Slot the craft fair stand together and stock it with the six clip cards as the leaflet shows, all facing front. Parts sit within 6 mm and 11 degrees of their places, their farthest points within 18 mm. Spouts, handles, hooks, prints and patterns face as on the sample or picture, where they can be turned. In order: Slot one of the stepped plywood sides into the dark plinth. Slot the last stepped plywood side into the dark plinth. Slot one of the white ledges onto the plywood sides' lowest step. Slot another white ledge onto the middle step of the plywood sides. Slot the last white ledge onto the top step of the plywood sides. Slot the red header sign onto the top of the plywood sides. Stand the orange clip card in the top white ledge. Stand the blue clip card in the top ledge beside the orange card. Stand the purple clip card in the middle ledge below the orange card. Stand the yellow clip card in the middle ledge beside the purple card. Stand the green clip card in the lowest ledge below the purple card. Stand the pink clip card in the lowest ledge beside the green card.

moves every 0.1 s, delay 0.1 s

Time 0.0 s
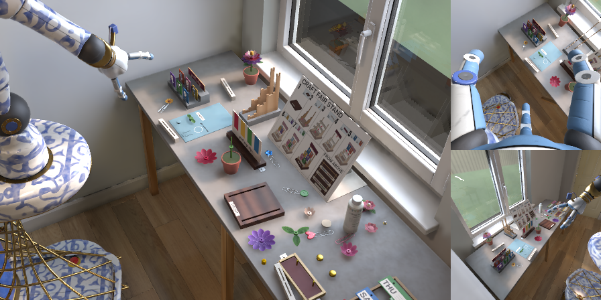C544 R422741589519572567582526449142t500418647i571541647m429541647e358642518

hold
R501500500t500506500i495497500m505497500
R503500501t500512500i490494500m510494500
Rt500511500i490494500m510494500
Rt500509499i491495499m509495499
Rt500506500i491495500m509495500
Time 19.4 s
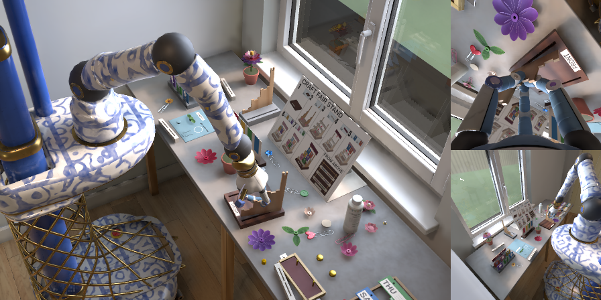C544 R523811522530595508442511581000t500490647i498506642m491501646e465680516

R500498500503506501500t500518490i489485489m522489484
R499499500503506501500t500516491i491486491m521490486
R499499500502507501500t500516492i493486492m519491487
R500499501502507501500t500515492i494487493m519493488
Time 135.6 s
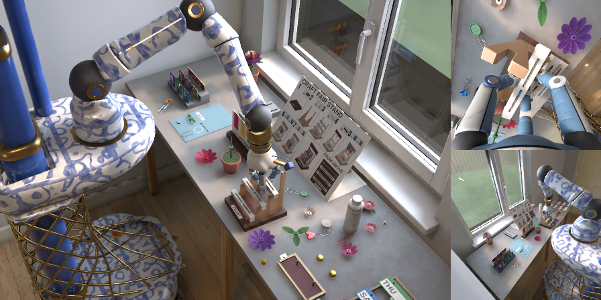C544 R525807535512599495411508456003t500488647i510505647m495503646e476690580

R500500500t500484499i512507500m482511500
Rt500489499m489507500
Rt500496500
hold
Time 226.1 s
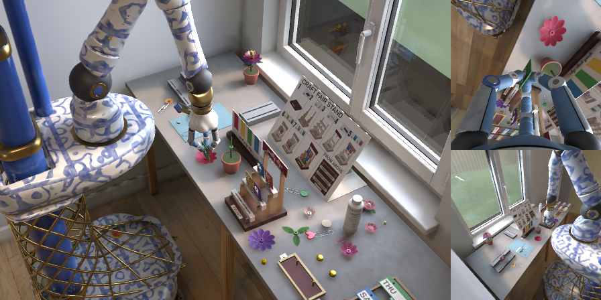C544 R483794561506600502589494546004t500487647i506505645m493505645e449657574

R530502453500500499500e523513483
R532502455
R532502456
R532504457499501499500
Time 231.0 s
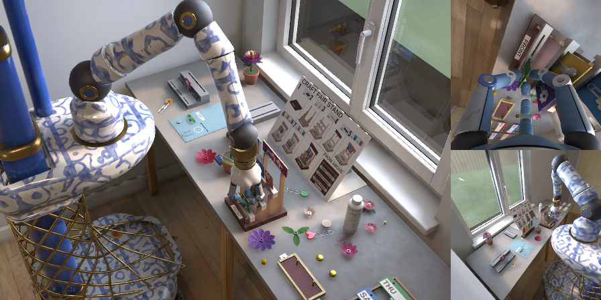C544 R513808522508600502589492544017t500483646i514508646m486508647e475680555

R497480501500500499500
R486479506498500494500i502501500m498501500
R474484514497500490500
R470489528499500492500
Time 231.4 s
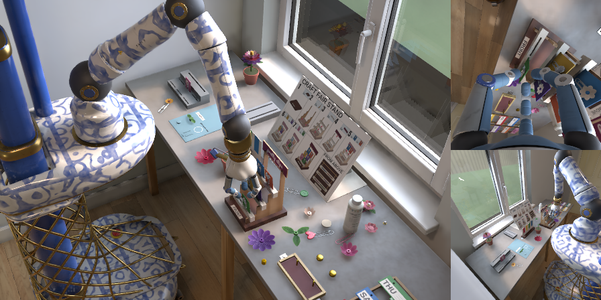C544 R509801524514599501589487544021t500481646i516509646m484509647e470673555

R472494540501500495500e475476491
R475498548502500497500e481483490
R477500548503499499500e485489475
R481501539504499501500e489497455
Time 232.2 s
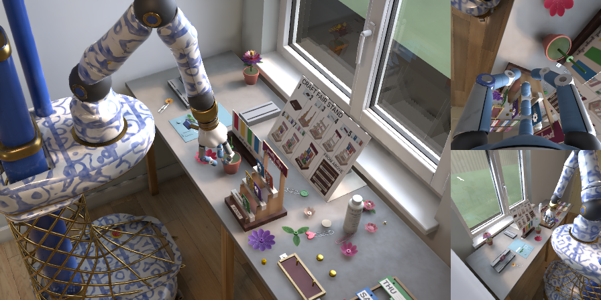C544 R492798554521598505587480545022t500481646i516509646m484509647e455661535

R484500544505499500500e507507495
R481500550505499500500
R480500550505499500500
R480500550505499500500
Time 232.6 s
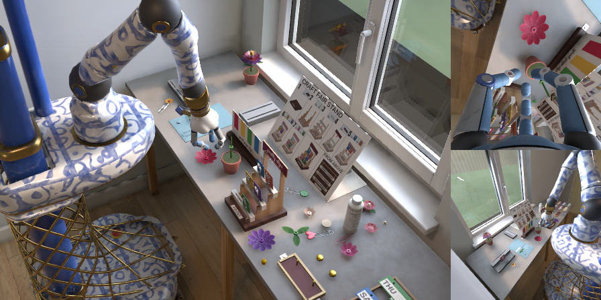C544 R484798573521597511586477545022t500481646i516509646m484509647e458663534

R481500550505499500500e517513511
R481500551505499501500e519516514
R480500550505499501500e519516519
R480500550504499500500e518516524
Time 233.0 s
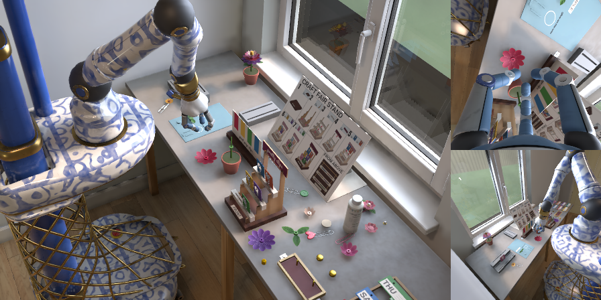C544 R475798598520596518586474544022t500481646i516509646m484509647e467670542

R481500550504499500500e517517527
R482500551504499501500e515517531
R483500551504499501500e512516535
R484501552502499501500e508515539
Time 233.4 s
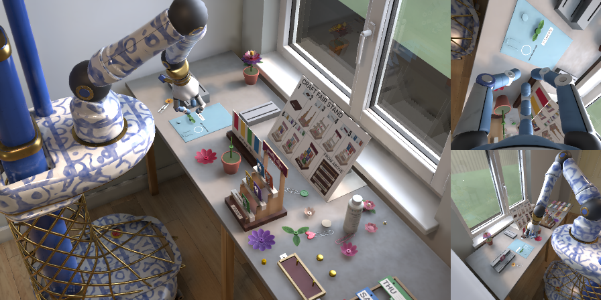C544 R468799618519596523586473543022t500481646i516509646m484509647e472676552

R486502552501499502500e504514542
R489503552499499502500e502515543
R491503553498499503500e501517541
R494504555496500504500e499521542
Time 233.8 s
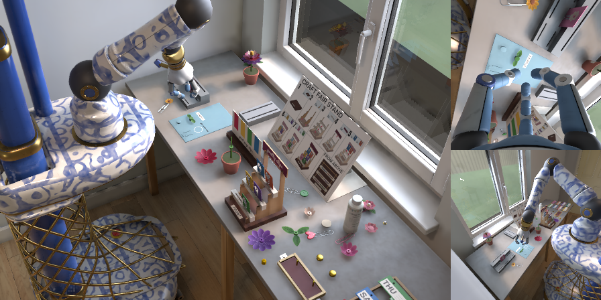C544 R462800640516596522586475545022t500481646i516509646m484509647e475682570

R497504555495500504500e498526542
R499505555493499504500e498531541
R501505555492499505500e495536542
R502508552492500505500e491539542
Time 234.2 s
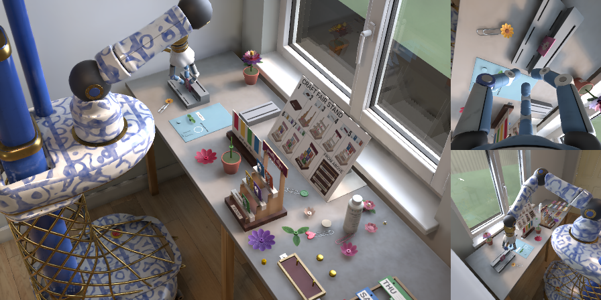C544 R460802664509599513587486547022t500481646i516509646m484509647e474693588

R503512547492500504500
R503516531494500503500
R502519513
R502513502
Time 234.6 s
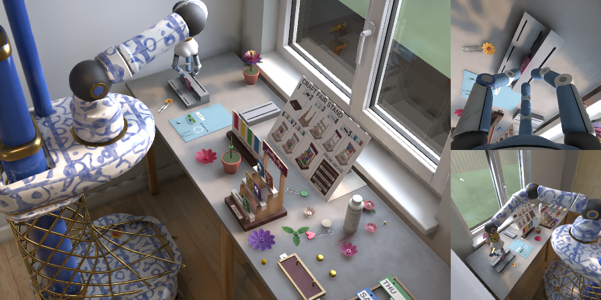C544 R460808680502600501588498548022t500481646i516509646m484509647e469710605

hold
hold
hold
hold
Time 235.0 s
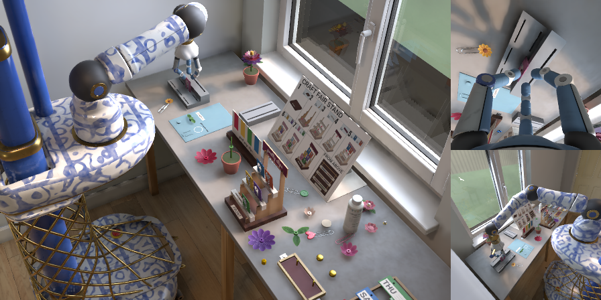C544 R461810680503600502588497548022t500481646i516509646m484509647e469712606

R500506498500501499500t500501500i499500500m501499500
R501512497500501498500t500504500i496498500m504498500
R500514498t500504500
R500512499t500504500i496498500m505498500
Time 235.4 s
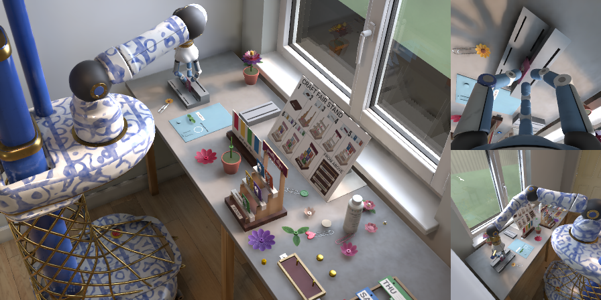C544 R461813680505600502588495547017t500484646i514508646m486508647e469713606

R500507499t500504500i496498500m505497500
Rt500504500i496498500
R500500500t500499500i496497500m505497500
Rt500499500i496497500m500499500
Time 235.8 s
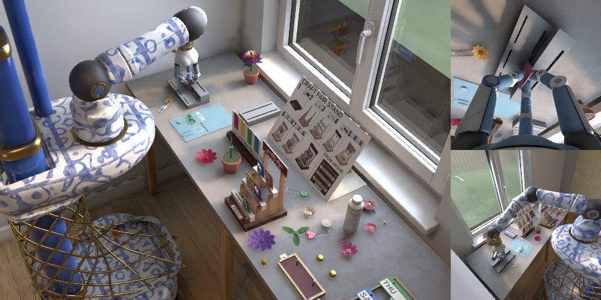C544 R461816679505600502588495547009t500487647i510507647m490506647e469715607

Rt500505498i496497498m505496497
Rt500511495i492495494m509494493
Rt500514493i489493491m514491490
Rm512491492
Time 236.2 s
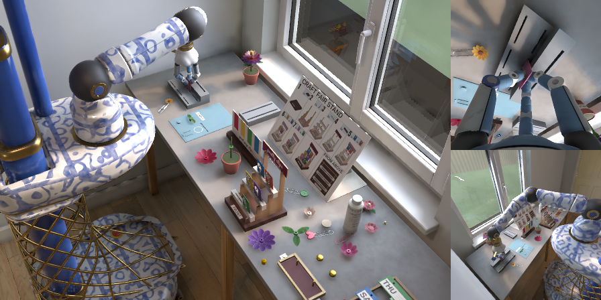C544 R461816679505600502588495547003t500488646i506505645m493505645e469715607

Ri489492493m512492492
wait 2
R500499500t500512494
R500498500
R500497500
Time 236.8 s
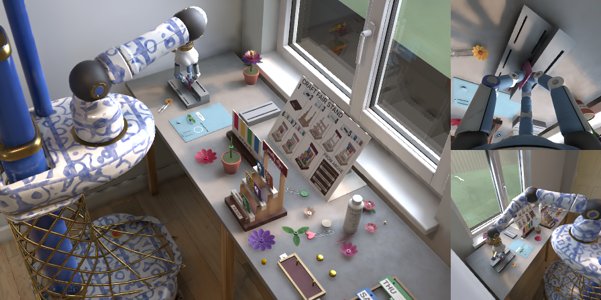C544 R461816679505600502588495547002t500488646i506505645m494505645e469715607

R501496500
R501495500
R500494499
R500492499
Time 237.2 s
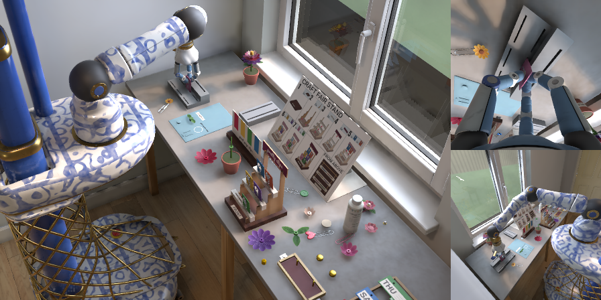C544 R461814679505600502588495547002t500488646i506505645m494505645e469714607

R500492500
R500493500
R499495500
R499497500
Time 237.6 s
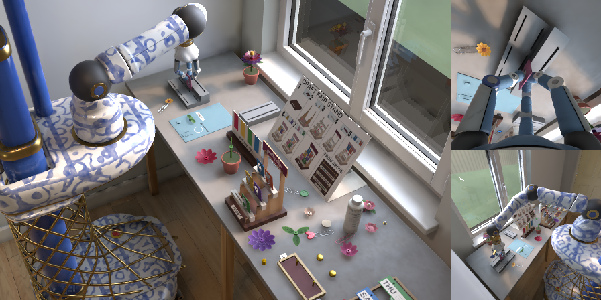C544 R461811679505600502588495547002t500488646i506505645m494505645e469712606

hold
hold
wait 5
R500496491t500510496i492494494m509493494
R500490480501500499500t500508496i494495495m508494495
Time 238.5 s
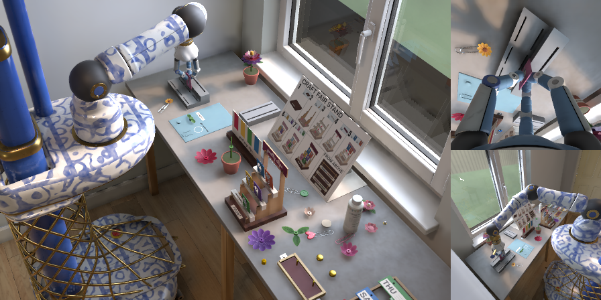C544 R461811679505600502588495547002t500488646i506505645m494505645e469711606

R500486466502500498500t500507497i495496496m506495496
R499485454502500498500t500506497i496496497m505496497
R500484448503500499500i497497498
R501483446503501499500m504496497
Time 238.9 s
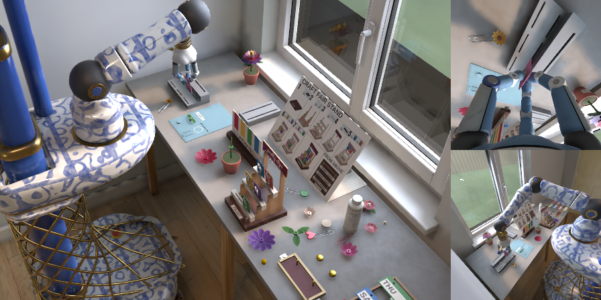C544 R461806666507600505588491547003t500488646i506505645m494505645e473701595

R501484445502500499500t500505498m504496498
R502486444501500499500
R505488445501500499500i498497499e498473456
R506489445500500499500m503497498e496475456
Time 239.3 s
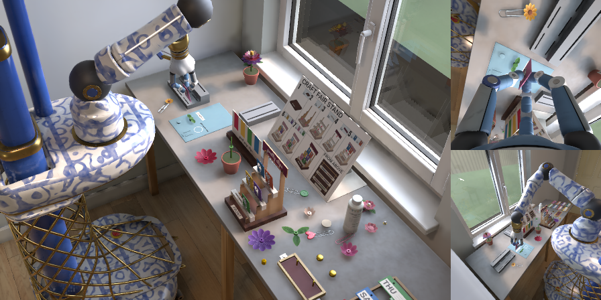C544 R461799643510599510588487547003t500487647i506505645m494505646e475685577

R508490445499501499500e493476457
R509492445499501499500e490478458
R510494446e487480458
R512496446499500499500e485483460
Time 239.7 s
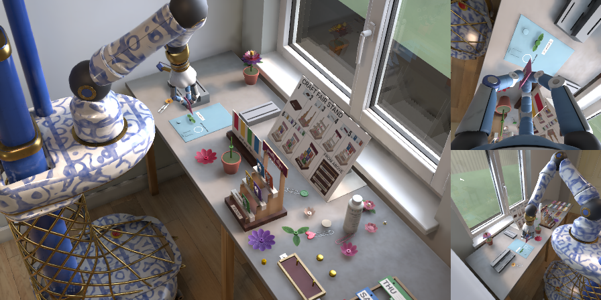C544 R465795619512599510588485546004t500487647i507505645m494505646e472675558

R514498446498501499500e484485462
R515499447497501500500e483488464
R517500448497500500500e482490466
R519500448497500500500e482491468
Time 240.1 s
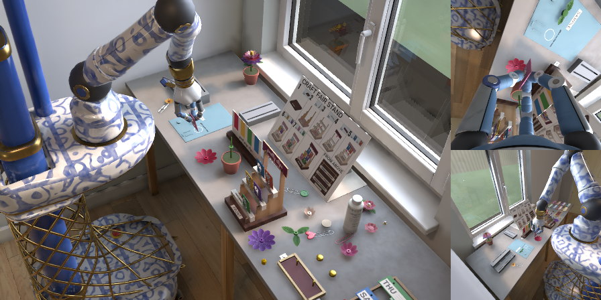C544 R470794596513599508588485546004t500487647i507505645m494505646e464668541

R521501449e483494470
R523501450498501500500e484497470
R524501451498501500500e485500471
R525502451498501501500e487504471
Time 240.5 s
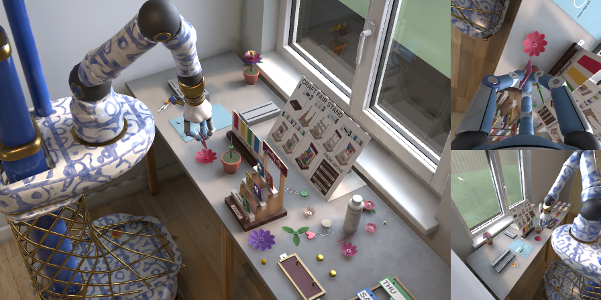C544 R479795573512599505588487546004t500487647i507505645m494505646e457665526

R528502452498500501500e489509469
R530502453499500501500
R531503453499500501500
R531504454499500502500
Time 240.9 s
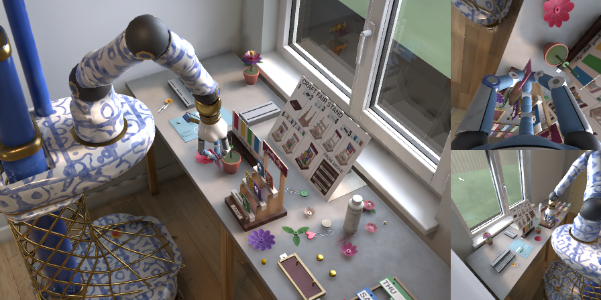C544 R491795552510599504589489545004t500487647i507505645m494505646e451669512

R530508459
R527512466499500501500
R518516481
R508518495
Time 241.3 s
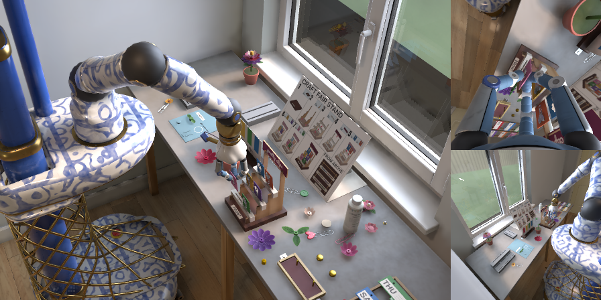C544 R503799534507600503589492545004t500487647i507505645m494505646e451678501

R503512501
hold
hold
hold
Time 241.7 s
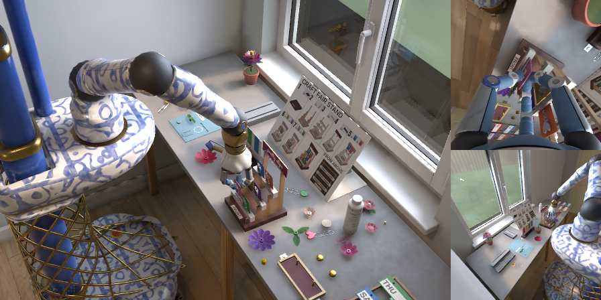C544 R506804533507600503589492545004t500487647i507505645m494505646e454682500

hold
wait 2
R498501499
R497503498501501500500
R498503498
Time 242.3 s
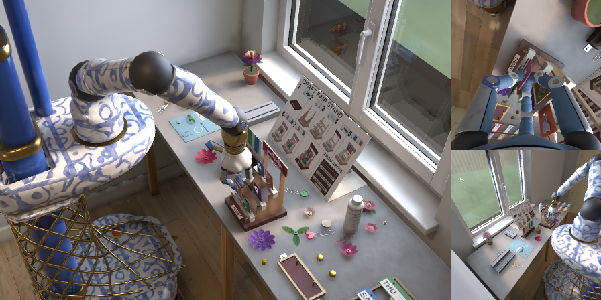C544 R505804533508600503589492545004t500487647i507505645m494505646e454682500

R500502499
R501502499
R501503499
R501503500
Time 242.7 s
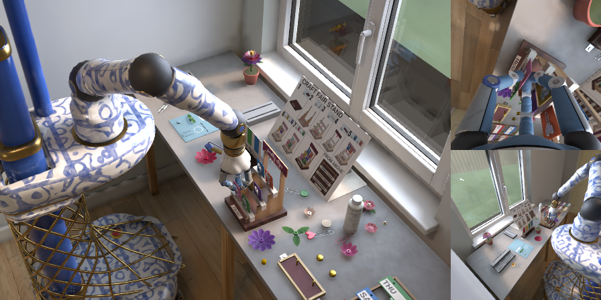C544 R505805532508600503589492544004t500487647i507505645m494505646e454683500

hold
R500501500
hold
hold
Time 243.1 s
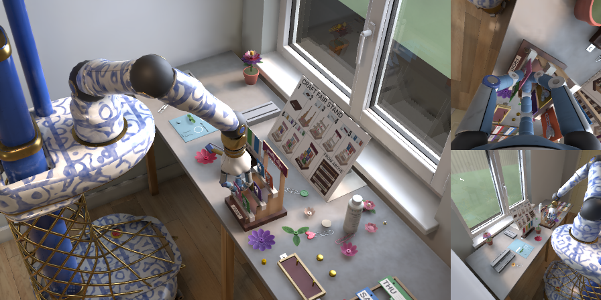C544 R505806532508600503589492544004t500487647i507505645m494505646e454684499

hold
R501501501
R502503501
R502504501
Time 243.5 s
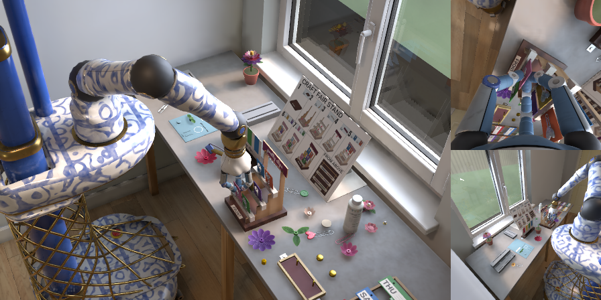C544 R506807532508600503589492544004t500487647i507505645m494505646e455684500

R501504500
R501502500
hold
hold
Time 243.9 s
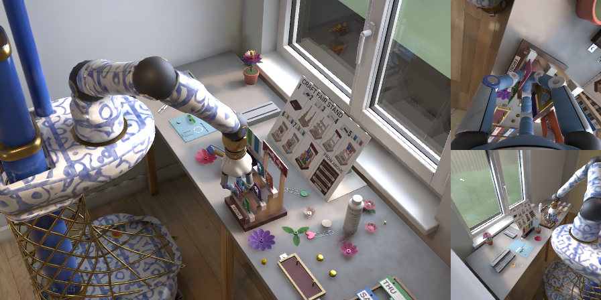C544 R506808532508600503589492544004t500487647i507505645m494505646e456685500

hold
Rt500503499i499499499m502498499
Rt500499500i499500500m501500500
Ri501500500m499500500
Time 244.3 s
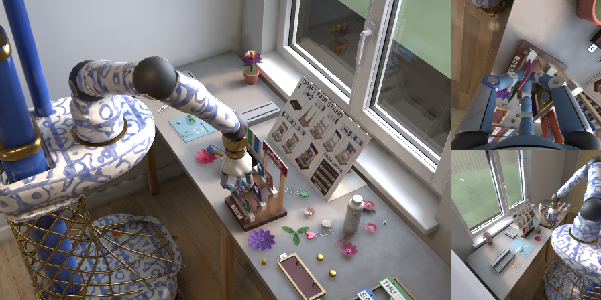C544 R506808532508600503589492544004t500487647i507505645m494505646e456685500

Rt500498500i502501500m498501500
Rt500498500i502501500m498501500
Rt500497500i503501500m497501500
Ri504502500m495502500
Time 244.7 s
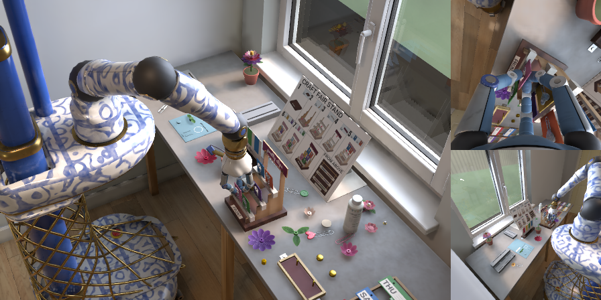C544 R506808532508600503589492544009t500484647i509506646m492506646e456685500

Ri504502500m495502500
Ri504502501m496502501
Rm497501501
hold
Rt500501499
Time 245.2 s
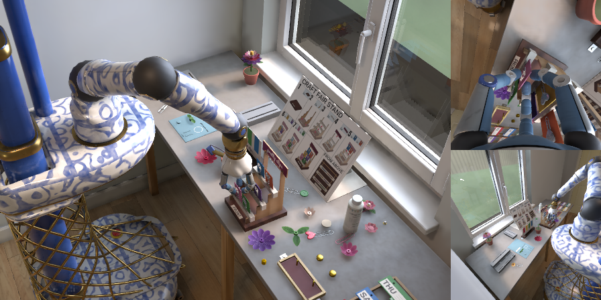C544 R506808532508600503589492544018t500482647i514509646m486509647e456685500

hold
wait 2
R499493500t500494500i506503500m495503500
R499485500t500489500i510505500m490505500
R497478499499500498500m491505500
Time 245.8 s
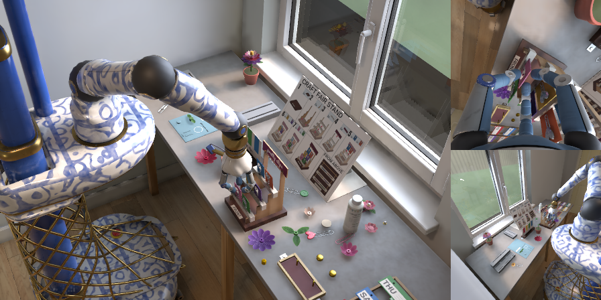C544 R506806533508600503589492544023t500480646i517510646m483510647e455684500

R495473498497500495500
R491469497496501492500
R489466496496501490500
R488466496495501490500
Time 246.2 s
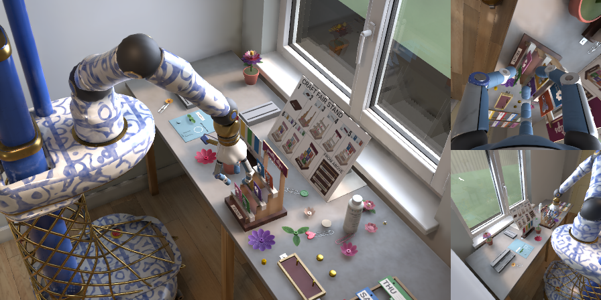C544 R503792531519598498588484544039t500473646i524514646m476514647e445669506

R489469496495500490500
R492477497496500492500
R494484498498500495500
R497492499
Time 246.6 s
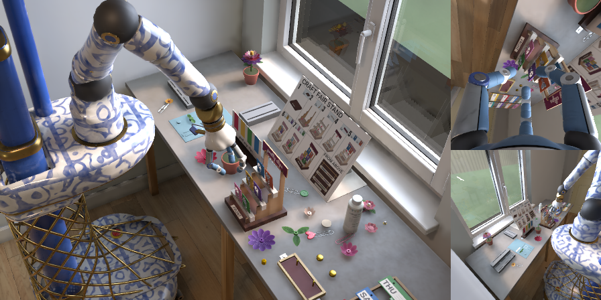C544 R500782530530595492586476545039t500473646i524514646m476514647e436658514

hold
R500500500500500500500
hold
hold
